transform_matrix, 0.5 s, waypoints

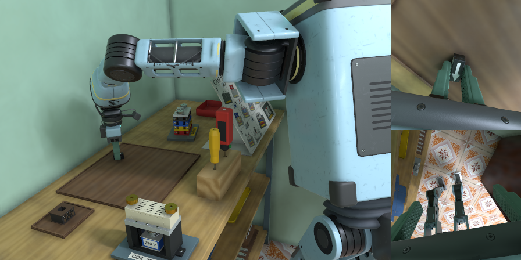R 330 -157 301, 0 0 -100, 0 -100 0, 110. L 398 642 23, 0 1 -100, -100 -3 0, 18. Base. Camera -723 545 572, 91 -15 -39, -18 -98 -4
right matrix: 1.000 0.000 0.004 0.330 0.000 -1.000 0.000 -0.157 0.004 0.000 -1.000 0.301; gripper: 0.110
left matrix: 0.032 -1.000 0.001 0.398 -0.999 -0.032 0.009 0.642 -0.009 -0.001 -1.000 0.023; gripper: 0.018
base: 0.000 0.000 0.000

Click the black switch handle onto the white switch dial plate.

right matrix: 1.000 -0.001 0.018 0.330 -0.001 -1.000 0.002 -0.157 0.018 -0.002 -1.000 0.300
left matrix: 0.032 -0.999 0.001 0.398 -0.999 -0.032 0.015 0.641 -0.015 -0.002 -1.000 0.044; gripper: 0.000
base: -0.001 0.000 0.000
